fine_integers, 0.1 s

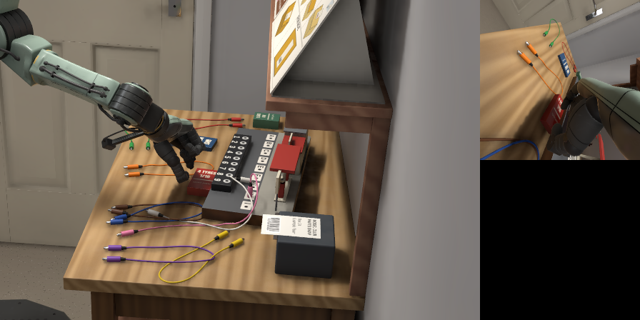R 511 -118 48, 52 -13 -85, 24 97 -1, 22, tips 23 28 129, 23 84 130, 8 53 90, -13 48 80. Camera 402 -1720 866, 12 89 -44, 99 -11 5
51136,-11839,4828,3054,25628,-978,2177,2277,2754,12896,2271,8432,13038,790,5251,8960,-1325,4843,7952

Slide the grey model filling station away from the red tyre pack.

54168,-10166,3963,3265,23491,-1275,2140,2277,2747,12897,2245,8388,13076,741,5248,8941,-1322,4818,7946
